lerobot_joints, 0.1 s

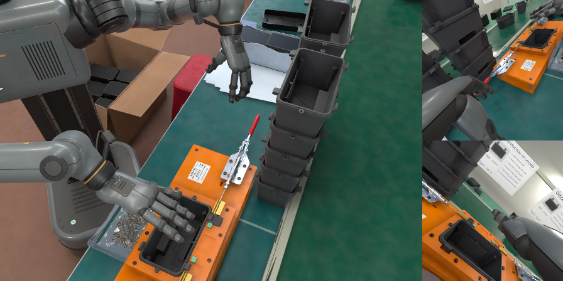R joints 89 31 -77 87 -124 45 -136, 563 185 154, 25 13 -96, 68 69 27, 26, tips 58 104 74, 33 140 100, 6 153 102, -22 144 97. L joints -43 38 66 142 85 -95 19, 252 478 176, -9 -29 -95, -95 -27 17, 96, tips 17 13 122, 29 -106 123, 6 -107 125, -18 -107 121. Torso joints 546. Camera 899 177 840, -56 24 -79, 37 93 2
{"right_j1.pos": 89.1, "right_j2.pos": 30.7, "right_j3.pos": -76.9, "right_j4.pos": 86.9, "right_j5.pos": -124.2, "right_j6.pos": 45.0, "right_j7.pos": -135.8, "right_grip.pos": 27, "right_thumb_x.pos": 58.0, "right_thumb_y.pos": 103.5, "right_thumb_z.pos": 73.7, "right_index_x.pos": 33.0, "right_index_y.pos": 140.3, "right_index_z.pos": 99.8, "right_middle_x.pos": 5.6, "right_middle_y.pos": 152.5, "right_middle_z.pos": 101.8, "right_ring_x.pos": -21.9, "right_ring_y.pos": 144.2, "right_ring_z.pos": 97.3, "left_j1.pos": -42.7, "left_j2.pos": 37.7, "left_j3.pos": 66.4, "left_j4.pos": 142.1, "left_j5.pos": 85.3, "left_j6.pos": -95.2, "left_j7.pos": 18.9, "left_grip.pos": 100, "left_thumb_x.pos": 16.9, "left_thumb_y.pos": 12.7, "left_thumb_z.pos": 121.9, "left_index_x.pos": 29.1, "left_index_y.pos": -106.0, "left_index_z.pos": 123.5, "left_middle_x.pos": 5.6, "left_middle_y.pos": -106.9, "left_middle_z.pos": 124.6, "left_ring_x.pos": -18.0, "left_ring_y.pos": -107.0, "left_ring_z.pos": 121.0, "t1.pos": 546.1}

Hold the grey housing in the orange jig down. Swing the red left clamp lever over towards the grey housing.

{"right_j1.pos": 85.9, "right_j2.pos": 30.7, "right_j3.pos": -79.4, "right_j4.pos": 86.2, "right_j5.pos": -125.4, "right_j6.pos": 36.4, "right_j7.pos": -141.7, "right_grip.pos": 28, "right_thumb_x.pos": 57.8, "right_thumb_y.pos": 104.2, "right_thumb_z.pos": 74.0, "right_index_x.pos": 33.4, "right_index_y.pos": 141.3, "right_index_z.pos": 97.8, "right_middle_x.pos": 5.6, "right_middle_y.pos": 152.2, "right_middle_z.pos": 102.0, "right_ring_x.pos": -22.3, "right_ring_y.pos": 144.3, "right_ring_z.pos": 97.2, "left_j1.pos": -44.5, "left_j2.pos": 33.9, "left_j3.pos": 62.9, "left_j4.pos": 141.3, "left_j5.pos": 82.3, "left_j6.pos": -93.7, "left_j7.pos": 19.0, "left_grip.pos": 100, "left_thumb_x.pos": 16.9, "left_thumb_y.pos": 12.7, "left_thumb_z.pos": 121.9, "left_index_x.pos": 29.1, "left_index_y.pos": -106.0, "left_index_z.pos": 123.5, "left_middle_x.pos": 5.6, "left_middle_y.pos": -106.9, "left_middle_z.pos": 124.6, "left_ring_x.pos": -18.0, "left_ring_y.pos": -107.0, "left_ring_z.pos": 121.0, "t1.pos": 546.2}
